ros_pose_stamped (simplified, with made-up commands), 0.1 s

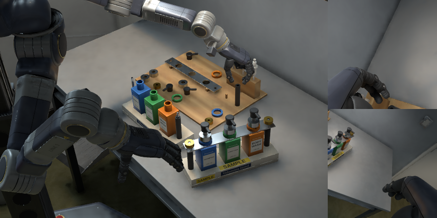R 271 -522 384, 0 0 -100, 98 20 0, 96, tips 15 -12 123, 21 106 124, 4 106 125, -13 107 122, -28 104 102. L 662 76 121, 0 1 -100, -96 29 0, 27, tips 15 -26 124, 24 -68 125, 6 -68 125, -10 -40 66, -22 -40 59. Base. Camera 212 -1287 1160, 10 77 -63, 98 -19 -7
right_pose: {position: {x: 0.2706, y: -0.5217, z: 0.3838}, orientation: {x: -0.634, y: -0.774, z: -0.001, w: 0.002}}
right_gripper: {position: 0.0960}
right_thumb: {thumb_x: 0.0149, thumb_y: -0.0121, thumb_z: 0.1231}
right_index: {index_x: 0.0211, index_y: 0.1057, index_z: 0.1242}
right_middle: {middle_x: 0.0040, middle_y: 0.1063, middle_z: 0.1253}
right_ring: {ring_x: -0.0125, ring_y: 0.1067, ring_z: 0.1216}
right_little: {little_x: -0.0281, little_y: 0.1044, little_z: 0.1022}
left_pose: {position: {x: 0.6617, y: 0.0760, z: 0.1212}, orientation: {x: -0.595, y: 0.804, z: 0.002, w: 0.002}}
left_gripper: {position: 0.0266}
left_thumb: {thumb_x: 0.0148, thumb_y: -0.0262, thumb_z: 0.1243}
left_index: {index_x: 0.0242, index_y: -0.0681, index_z: 0.1251}
left_middle: {middle_x: 0.0065, middle_y: -0.0676, middle_z: 0.1248}
left_ring: {ring_x: -0.0098, ring_y: -0.0400, ring_z: 0.0660}
left_little: {little_x: -0.0218, little_y: -0.0396, little_z: 0.0591}
base: {forward: 0.0000, left: 0.0000, turn_left: 0.000}

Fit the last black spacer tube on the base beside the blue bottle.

right_pose: {position: {x: 0.2710, y: -0.5214, z: 0.3838}, orientation: {x: -0.634, y: -0.774, z: -0.001, w: 0.002}}
right_thumb: {thumb_x: 0.0149, thumb_y: -0.0120, thumb_z: 0.1231}
left_pose: {position: {x: 0.6606, y: 0.0764, z: 0.1059}, orientation: {x: -0.595, y: 0.803, z: 0.002, w: 0.002}}
left_thumb: {thumb_x: 0.0143, thumb_y: -0.0265, thumb_z: 0.1243}
left_index: {index_x: 0.0241, index_y: -0.0681, index_z: 0.1251}
left_middle: {middle_x: 0.0065, middle_y: -0.0669, middle_z: 0.1248}
left_ring: {ring_x: -0.0099, ring_y: -0.0399, ring_z: 0.0658}
left_little: {little_x: -0.0217, little_y: -0.0396, little_z: 0.0592}
base: {forward: -0.0001, left: 0.0000, turn_left: 0.000}
